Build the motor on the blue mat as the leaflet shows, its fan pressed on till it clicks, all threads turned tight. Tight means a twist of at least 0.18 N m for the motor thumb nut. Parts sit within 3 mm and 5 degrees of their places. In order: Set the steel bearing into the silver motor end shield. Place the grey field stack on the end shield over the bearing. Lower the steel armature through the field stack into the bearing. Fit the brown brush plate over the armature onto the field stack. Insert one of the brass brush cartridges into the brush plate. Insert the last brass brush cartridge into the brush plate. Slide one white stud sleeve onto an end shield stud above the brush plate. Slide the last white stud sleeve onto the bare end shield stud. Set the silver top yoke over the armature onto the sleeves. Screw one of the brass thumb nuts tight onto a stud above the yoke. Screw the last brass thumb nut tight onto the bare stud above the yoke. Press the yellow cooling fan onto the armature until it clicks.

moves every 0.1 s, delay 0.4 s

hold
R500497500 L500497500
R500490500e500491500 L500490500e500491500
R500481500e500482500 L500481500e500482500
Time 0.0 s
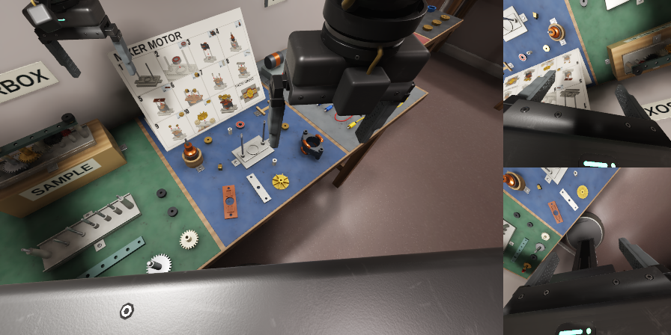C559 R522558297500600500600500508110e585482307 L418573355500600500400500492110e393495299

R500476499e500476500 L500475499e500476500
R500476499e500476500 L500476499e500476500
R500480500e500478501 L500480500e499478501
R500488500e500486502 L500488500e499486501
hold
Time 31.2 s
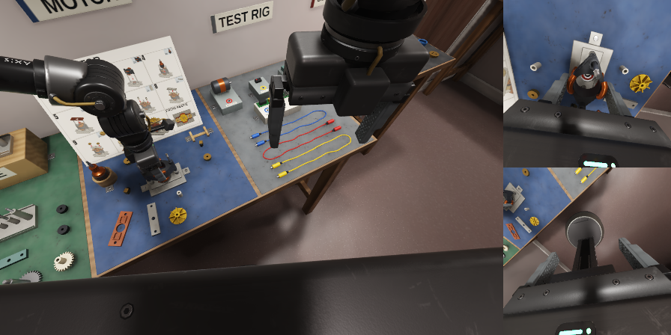C559 R522558297500600500600500508110e586482307 L428642334500600500548500412064e383538311

L500500500
hold
hold
hold
L500494500
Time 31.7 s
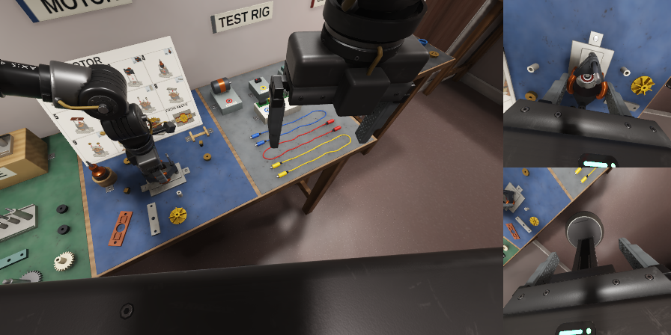C559 R522558297500600500600500508110e585482307 L428643334500600500548500412066e383539312

L500483500
L499468500
L497455499
L484455499
L466464499
L450481499e469487470
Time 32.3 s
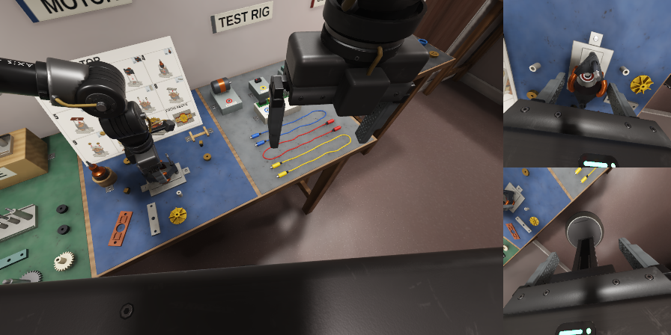C559 R522558297500600500600500508110e585482307 L428640334500600501548501412076e383537311

L442494500e468496469
L439501500e469502469
L440504500e468513469
L444503500e472516472
L450504499
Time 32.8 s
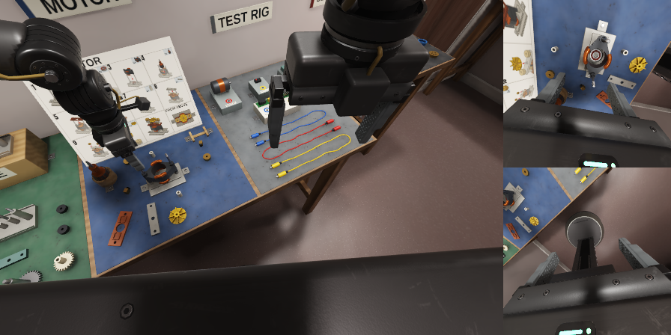C559 R522558297500600500600500508110e585482307 L416623334500600501548501412076e373525301

L461502499
L472502500
L484500501
L493500500
hold
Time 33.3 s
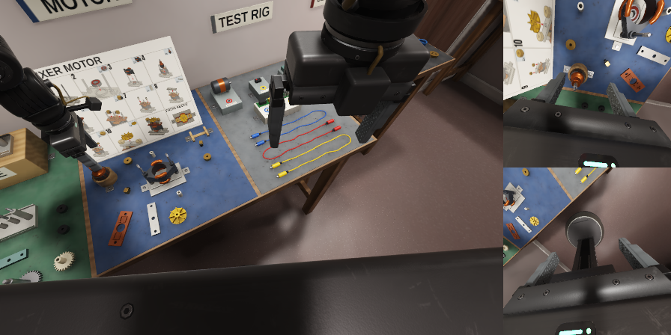C559 R522558297500600500600500508110e585482307 L388624333500600500548500412076e359530286

hold
L501501500500500500464
L501509500
L501518501
L500527501e500518505
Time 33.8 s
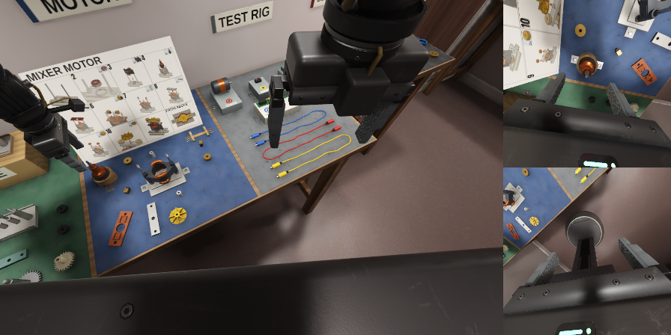C559 R522558297500600500600500508110e585482307 L380624333500600500548500412076e356531282

L500531501e501523507
L500529499e500519504
L500521500500500500500e501513504
L500511499
L501503500
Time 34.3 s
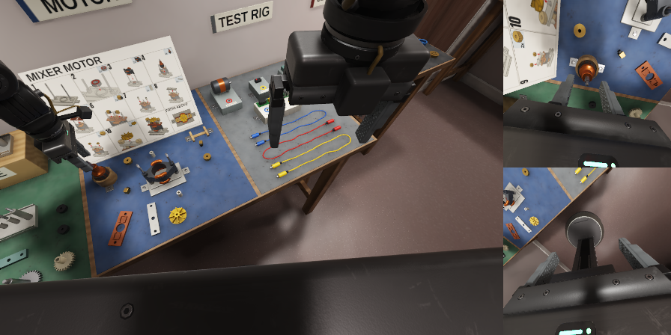C559 R522558297500600500600500508110e585482307 L380632333500600500548500412041e356534284

hold
hold
hold
L500500500500500500473
hold
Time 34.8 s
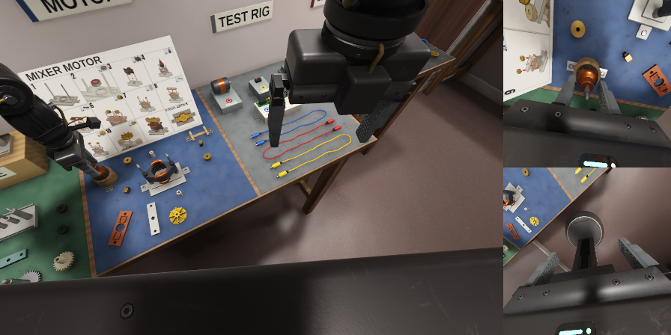C559 R522557297500600500600500508110e585482307 L380639333500600500548500412040e356540286

hold
hold
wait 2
L500495500
L501486500
L505473500
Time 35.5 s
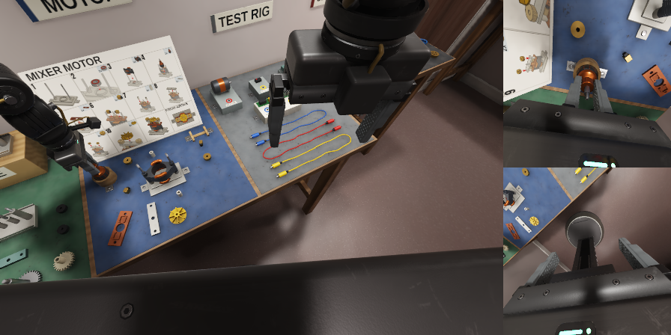C559 R522558297500600500600500508110e585482307 L380639333500600500548500412021e356540286

L512460500
L523455500
L535458500
L542464500
L547467501e520476518
L548469500e525469519
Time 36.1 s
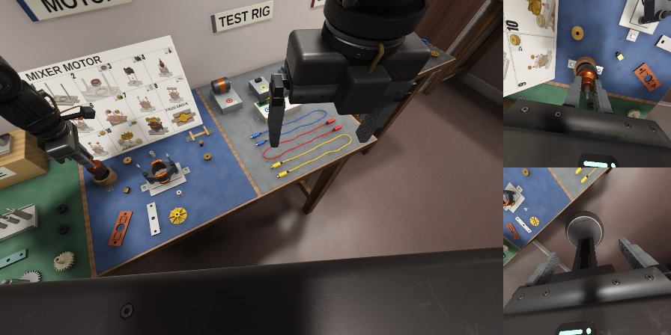C559 R522557297500600500600500508110e586482307 L382631333500600500548500412021e357536284

L549469500e528468519
L549470499e529472518
L548471499e529475517
L545483500e529481518
L539504500e527495521
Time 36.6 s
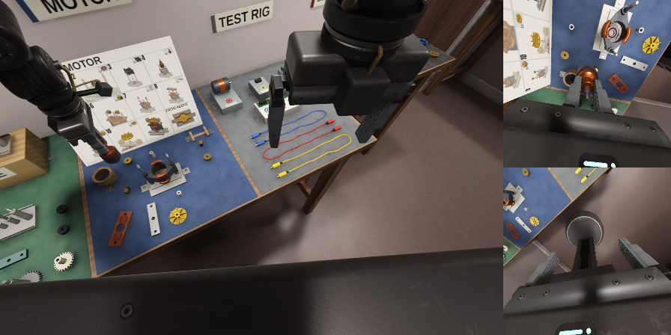C559 R522558297500600500600500508110e586482307 L405612334500600500548500412021e364525291

L528524500e520511521
L513534500e510520516
L503532500e504521511
L499524499e501516507
L500513499e501509504
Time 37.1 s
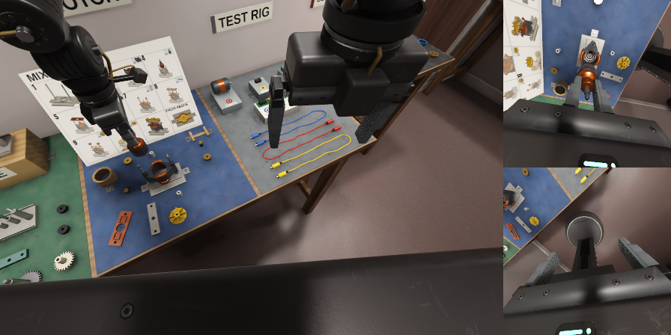C559 R522558297500600500600500508110e585482307 L425605334499600500548500412021e378515301

L500504499e500503501
hold
hold
hold
L500504499
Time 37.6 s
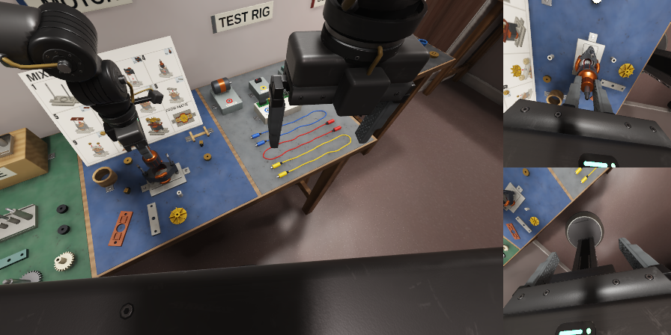C559 R522558297500600500600500508110e586482307 L428619334500600500548500412021e381523306

L500510499
L501517499
L501520500
L500518500
L500513499
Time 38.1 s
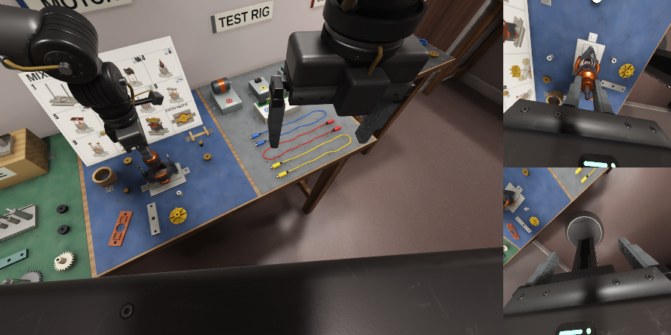C559 R522558297500600500600500508110e585482307 L428620334500600500548500412021e381523307

L500512499
L500514499
L500513500
L501511500
L501508500
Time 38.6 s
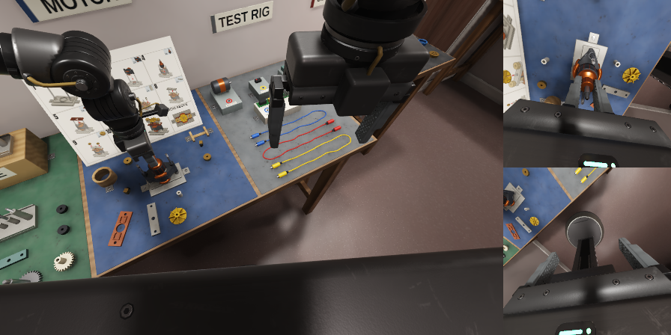C559 R522558297500600500600500508110e585482307 L428629334500600500548500412021e381530309

L500506499
hold
hold
L500499500
hold
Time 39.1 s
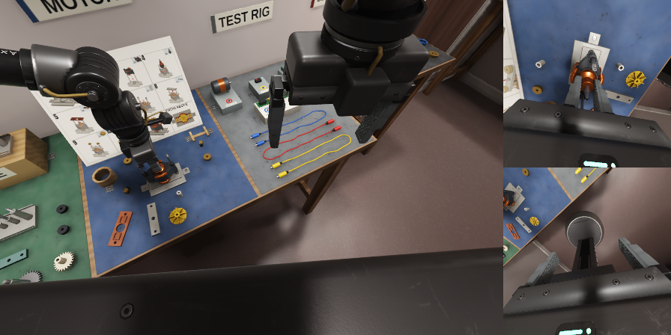C559 R522558297500600500600500508110e585482307 L428635334500600500548500412021e382535310

hold
L500500500500500500531
hold
hold
hold
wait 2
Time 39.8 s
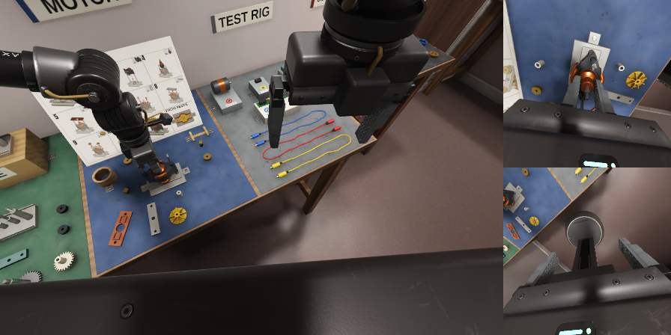C559 R522558297500600500600500508110e585482307 L428636334500600500548500412033e382536310

L500495499
L500486499
L497473495e496479492
L493463488500499500500e489471485
L489465480500494500500
L486479474500486500500
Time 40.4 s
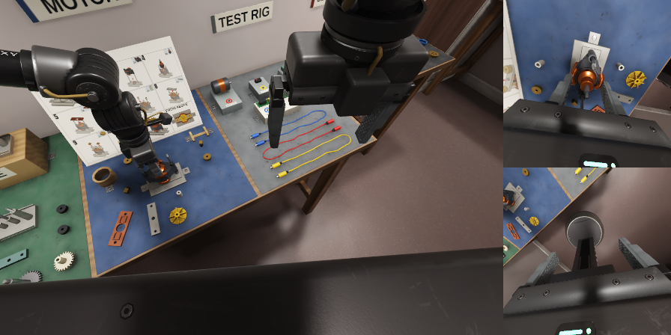C559 R522558297500600500600500508110e585482307 L428635334500600500548500412052e382535310

L484497472500479500500
L484509474499476500500
L485515476499475500500
L486518477500475500500
L488519478500476500500
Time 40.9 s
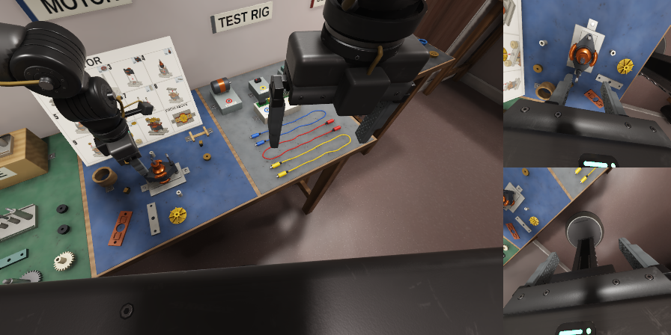C559 R522558297500600500600500508110e585482307 L423621326500600500558500419052e375525303

L488519477500476500500e487513490
L487519477500476500500
L487519478500476500500
L487520478500476500500
L487520478500476500500
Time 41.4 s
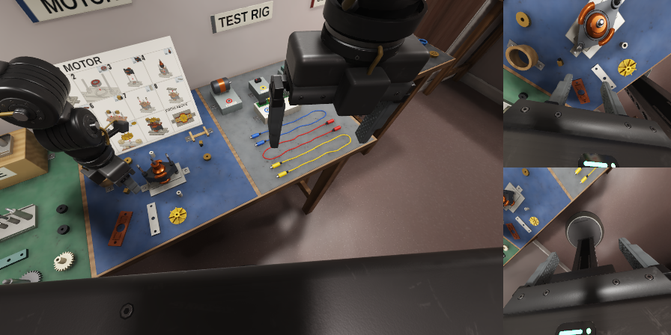C559 R522558297500600500600500508110e585482307 L417629314500600500587500451052e366531296

L486521476500480500500e485523483
L485523473500488500500e482528478
L486521476500495500500
L489515482
L494509489
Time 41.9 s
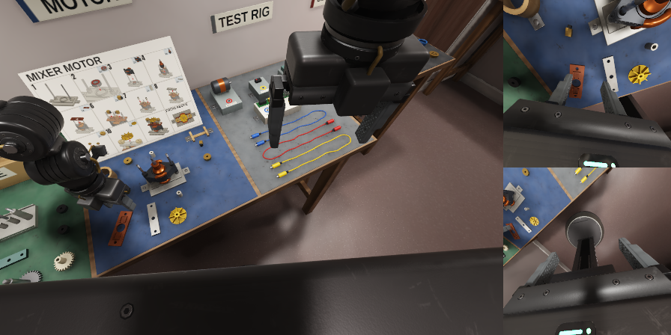C559 R522558297500600500600500508110e585482307 L410639302500600500600500490052e360539290

L498504495
hold
hold
hold
L499509501
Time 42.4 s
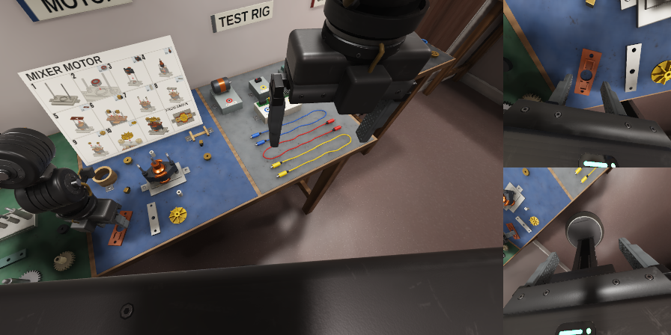C559 R522557297500600500600500508110e586482307 L405647293500600500600500498052e353548281

L499517501e500518498
L499520501e501520498
L499517501e500515498
L500511501
hold
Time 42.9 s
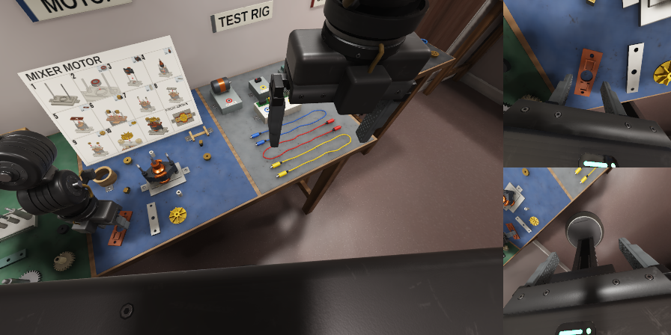C559 R522557297500600500600500508110e585482307 L405649293500600500600500498052e353549281

hold
hold
L500500500500500500479
L499500500
hold
hold
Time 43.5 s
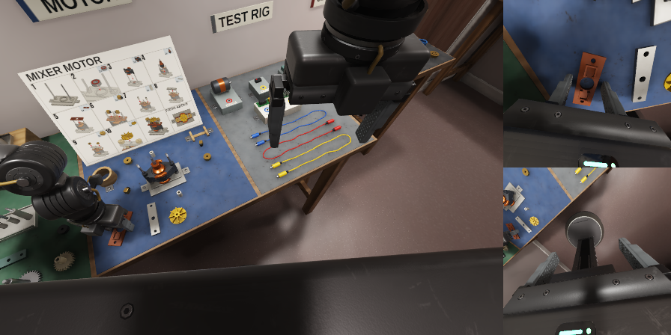C559 R522558297500600500600500508110e585482307 L405655293500600500600500498052e353556281

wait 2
L501494501500500500495
L503485503
L506476509500503500500
L510469516500508500500
L513469521499513501500
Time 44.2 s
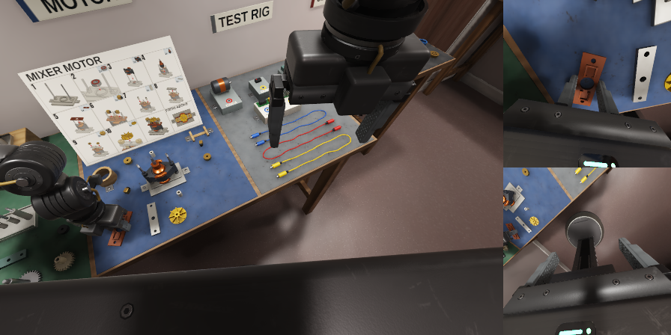C559 R522558297500600500600500508110e585482307 L404655293500600500600500498035e353556280

L513472521499518501500
L512477520500521500500
L511478519500522500500
L511479519500522500500
L512478519500522500500e514481514
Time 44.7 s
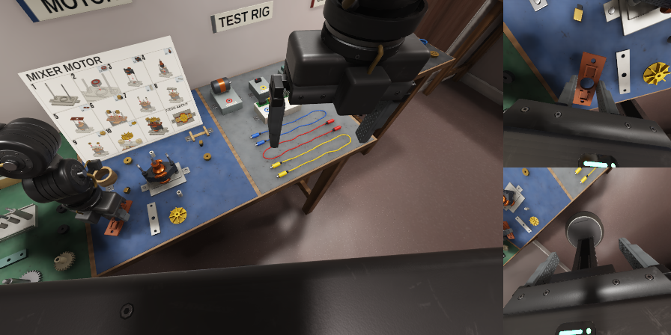C559 R522558297500600500600500508110e585482307 L408644299500600500599500488035e355548285

L512478519500522500500e512481512
L512479519500522500500e512480511
L512479520500522500500e515475511
L512480519500522500500e517474511
L513481521500522500500
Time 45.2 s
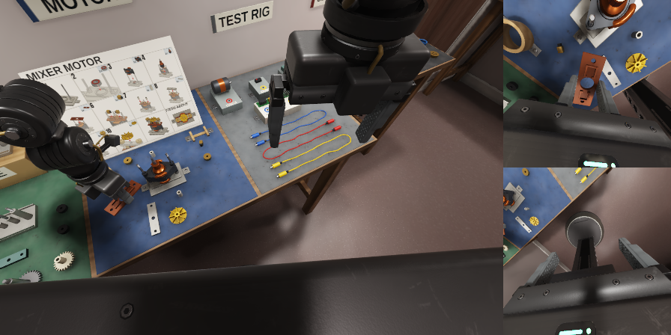C559 R522558297500600500600500508110e586482307 L414632309500600500588500452035e361540292

L514484523500522500500
L516490527500519500500
L518499531500511500500
L517505530500505499500
L514508523
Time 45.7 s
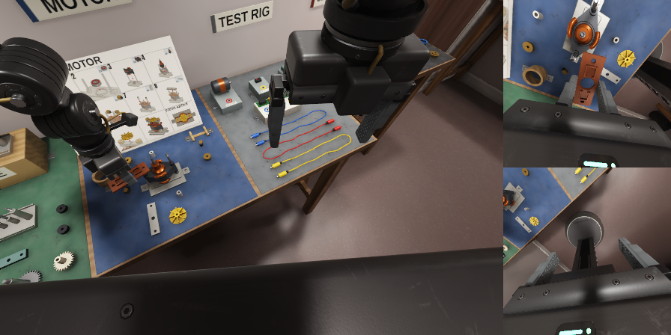C559 R522558297500600500600500508110e585482307 L420622319500600500563500423035e369529298

L508506513
L503503505
hold
hold
hold
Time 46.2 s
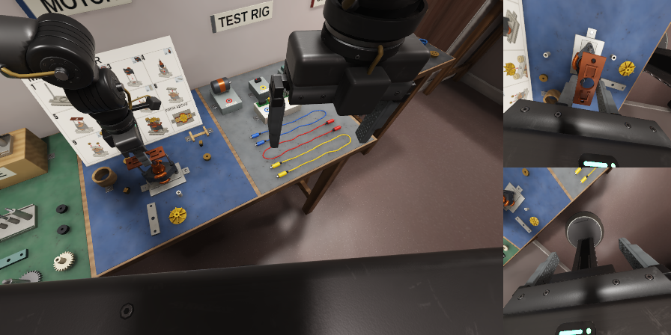C559 R522558297500600500600500508110e585482307 L427622332500600499548499412035e378529306

L501505500
L501509500
L500510500
L500510500
L500515500
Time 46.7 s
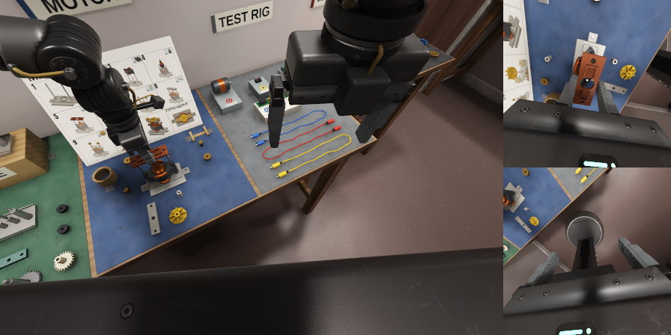C559 R522558297500600500600500508110e585482307 L428622334500600500548500412035e379529307

L500520500
L500522500e505510505
L500520500e504509504
L500515500e503509503
L500510500e502508502
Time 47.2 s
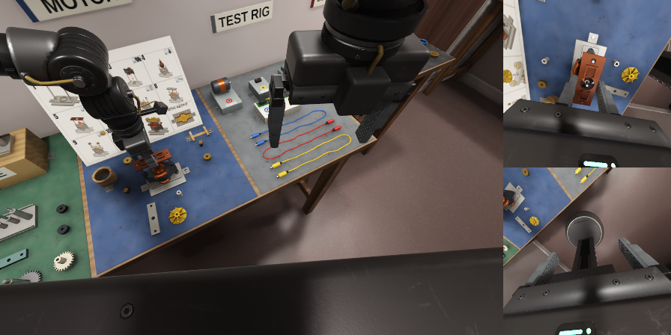C559 R522558297500600500600500508110e585482307 L428628334500600500548500412035e380533308

Le501505501
hold
hold
L500500499500500500510
L500500499500500500509
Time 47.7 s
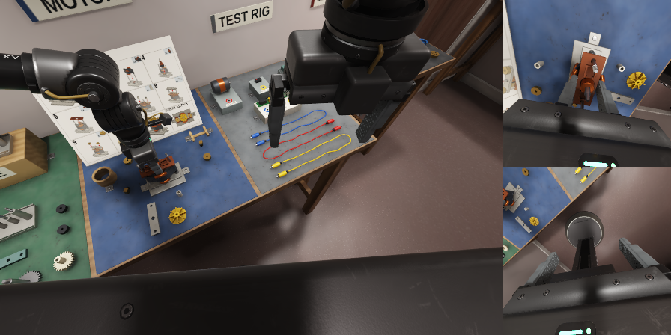C559 R522558297500600500600500508110e585482307 L428637334500600500548500412035e381538310

hold
L500500500
L501495501
L502485502
L505473506500497500500
L509464513500492501500
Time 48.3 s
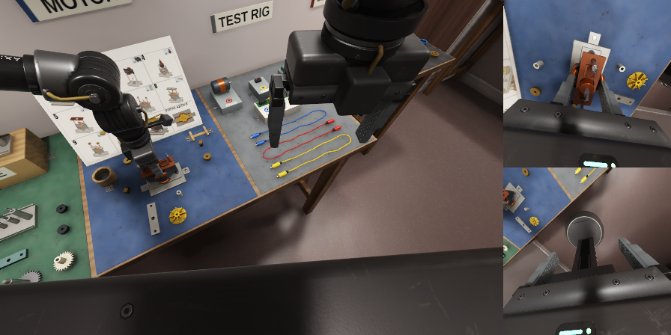C559 R522558297500600500600500508110e585482307 L428637334500600500548500412044e381538310

L514464520500484500500
L518471525500476500500
L520483529500471500500
L521492532500469500500e531493515
L521501531500468500500e534496516
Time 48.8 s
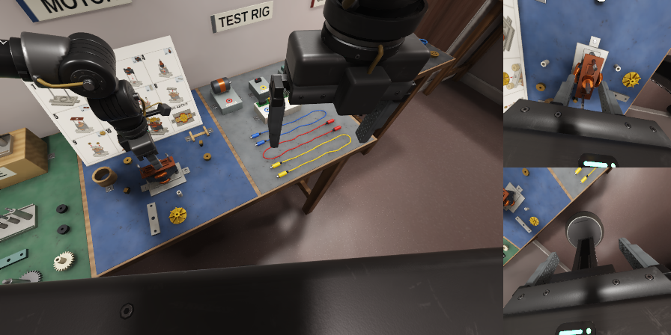C559 R522558297500600500600500508110e586482307 L430628337500600500552500414044e382532310

L521509530500468501500e532505516
L519518527500468500500e529517516
L517525524500469500500
L514530521501469500500
L513533519501469500500
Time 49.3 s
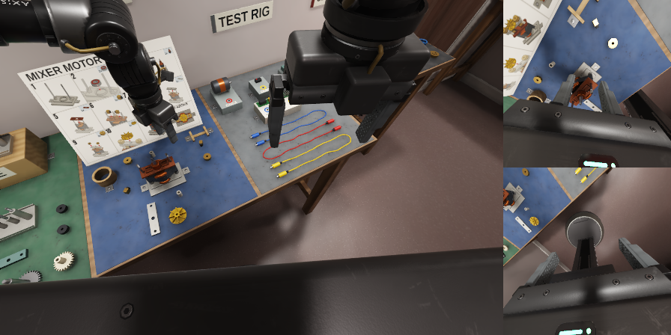C559 R522558297500600500600500508110e585482307 L440620351500600500586500448044e395527316

L512534518501474500500
L513535519501484500500
L512531517501493500500
L509524512
L505514507
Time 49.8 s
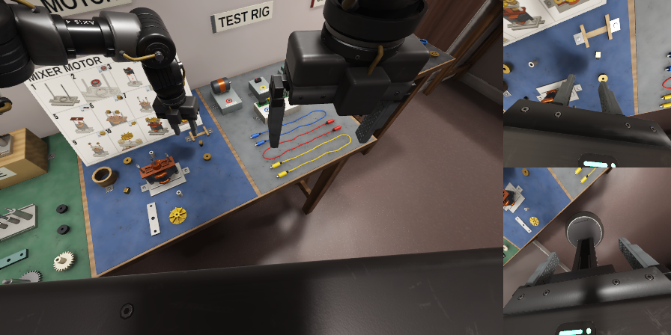C559 R522558297500600500600500508110e585482307 L448632363500600499600500501044e408539323

L502506503
hold
hold
hold
L500508501500500500483
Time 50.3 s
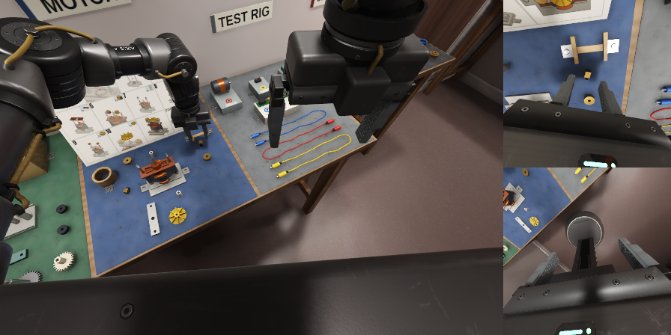C559 R522558297500600500600500508110e585482307 L452646370500600500599500516044e418550326

L500516501
L499521500
L499518501
L499511501
hold
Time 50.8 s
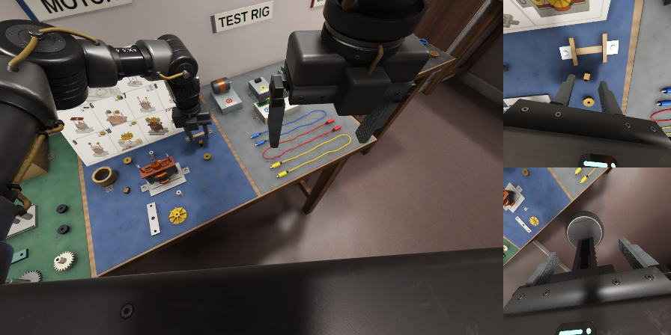C559 R522558297500600500600500508110e585482307 L453647371500600500599500516044e419551326

hold
hold
hold
hold
L500500500500500500481
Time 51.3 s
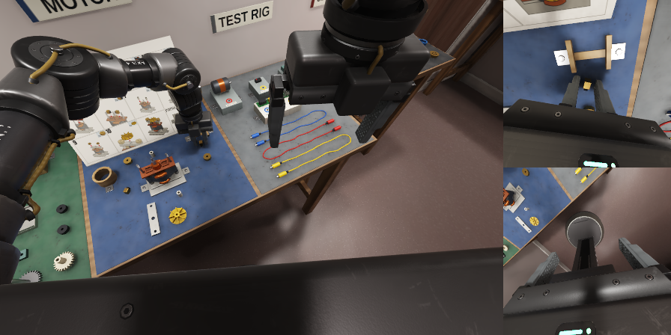C559 R522558297500600500600500508110e585482307 L452654371500600500599500516027e421556326

hold
hold
hold
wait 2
L500494499
L499484498
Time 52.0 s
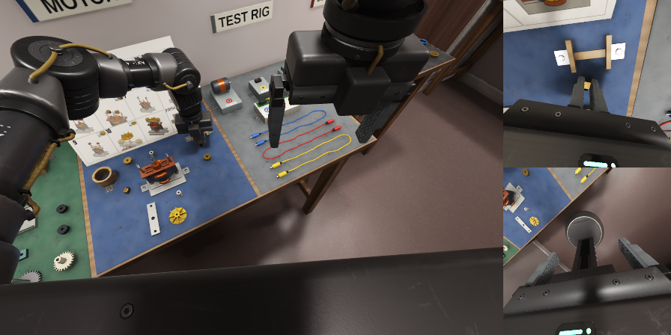C559 R522558297500600500600500508110e585482307 L452654371500600500599500516011e421556327

L497470495500502500500
L494458490500507500500
L492449486500514500500
L490445483499521500500e479453492
L489444481499526500500
L489444480499527500500
L490444480499527500500
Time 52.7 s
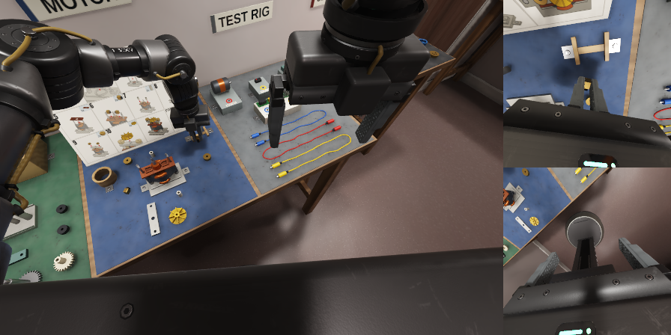C559 R522558297500600500600500508110e585482307 L451644369500600500599500512011e416549326

L489445479499527500500
L485450474500527500500e481452476
L480461465500527500500e475457472
L476480458499527500500
L475503456499527500500
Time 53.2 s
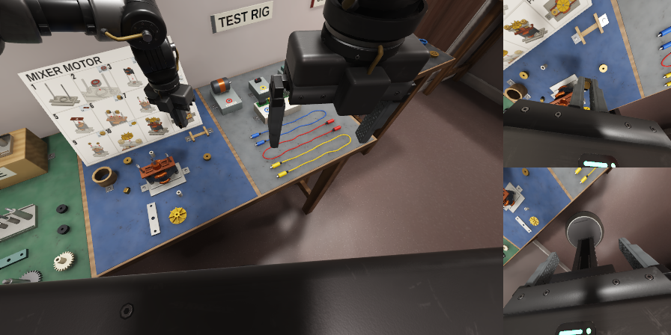C559 R522558297500600500600500508110e585482307 L446616360500600500596500471011e404526320

L479528466499527500500
L488547481499527500500e483530504
L496554493499521500500
L500551498499513500500
L501540500500506500500
